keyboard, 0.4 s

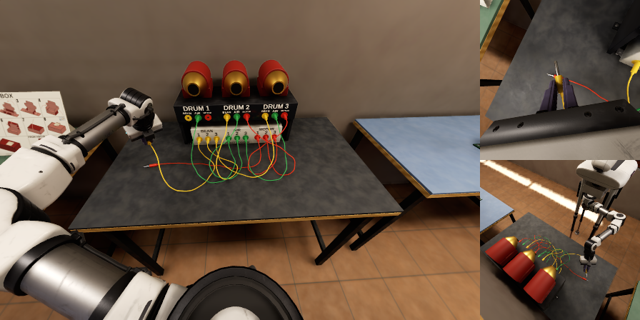R -366 413 541, -33 87 36, 75 0 67, 13. Base. Head -4 44. Camera 1373, 0 69 72, 100 0 0

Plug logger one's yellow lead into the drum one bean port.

> d68 r18 w15 e17 x13
